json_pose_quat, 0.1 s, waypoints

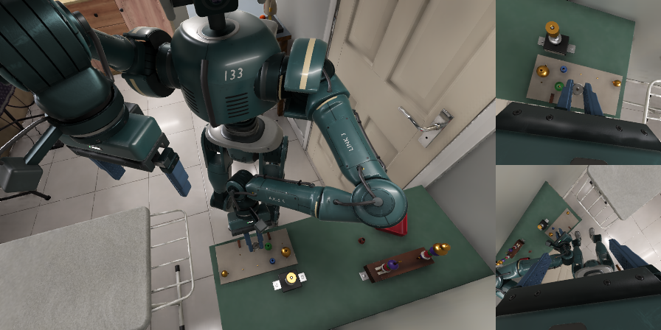R 416 24 1321, 0 0 -100, 0 -100 0, 110. L 372 162 929, 43 26 -86, 52 -85 0, 20. Base. Camera 538 243 1609, -52 -22 -82, -29 96 -8
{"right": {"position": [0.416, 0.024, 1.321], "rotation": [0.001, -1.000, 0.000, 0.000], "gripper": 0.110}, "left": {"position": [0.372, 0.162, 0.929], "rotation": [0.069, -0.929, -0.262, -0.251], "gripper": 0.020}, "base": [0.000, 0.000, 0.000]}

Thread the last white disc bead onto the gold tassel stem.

{"right": {"position": [0.415, 0.025, 1.321], "rotation": [0.000, -1.000, 0.000, 0.000]}, "left": {"position": [0.361, 0.213, 0.941], "rotation": [0.072, -0.930, -0.264, -0.247], "gripper": 0.000}}
